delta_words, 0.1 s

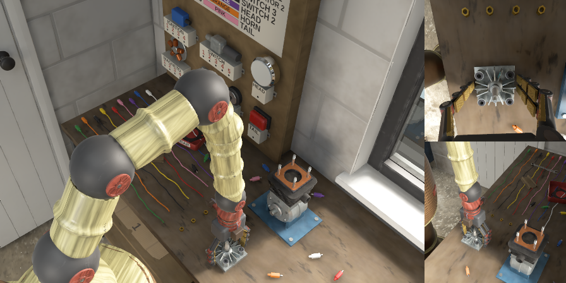R 65 1289 745, 0 100 0, 76 0 65, 104. Base. Camera 1306, 1 73 68, 100 -2 0

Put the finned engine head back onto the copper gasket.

R right 1 tipaway 0 close 22 B500500500
